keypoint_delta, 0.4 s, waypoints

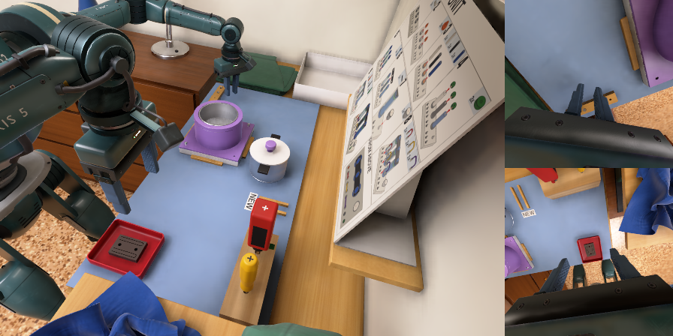R -151 362 307, 1 100 0, -27 0 -96, 76. L -35 580 944, 0 100 0, -82 0 -57, 20. Base. Camera 654, 5 71 70, 100 -7 0

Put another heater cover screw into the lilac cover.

R500500500 L476502558510500490485499514 B500500500
